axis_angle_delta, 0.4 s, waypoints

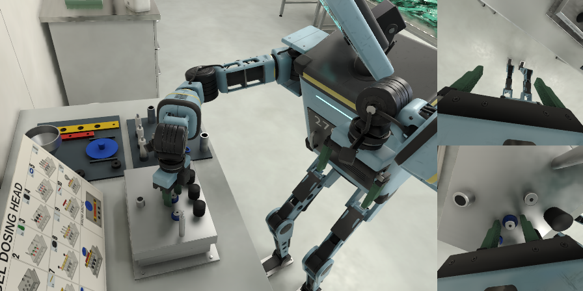R 599 -142 897, 0 2 -100, -87 -49 -1, 41. L 361 175 1122, -1 0 -100, 0 -100 0, 110. Base. Camera 882 387 1612, -48 -59 -65, -82 57 8

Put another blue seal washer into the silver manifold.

right position: -0.7 -0.8 2.7; rotation: -0.34 -0.57 0.75 0.7
left position: 0.0 0.0 0.0
base: 0.0 0.0 0.0
